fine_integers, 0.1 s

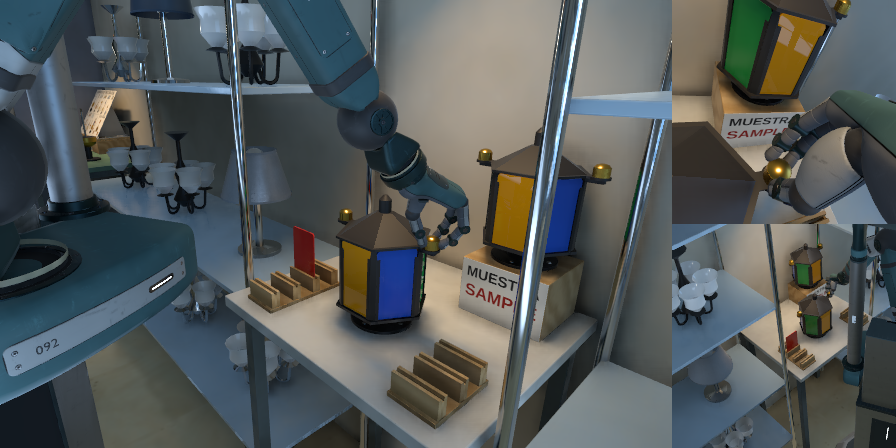R 401 421 189, -13 31 -94, 92 40 0, 13, tips 7 33 122, 25 58 125, 5 63 125. Base. Camera 502 -223 427, -36 88 -32, 93 38 0
40131,42078,18870,-15569,-23768,-2719,1293,708,3290,12243,2474,5817,12489,483,6348,12521,0,0,0

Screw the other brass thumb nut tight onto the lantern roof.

40135,42099,19153,-15570,-23779,-2720,1543,708,3090,12243,2374,6117,12489,483,6548,12521,-9,0,0
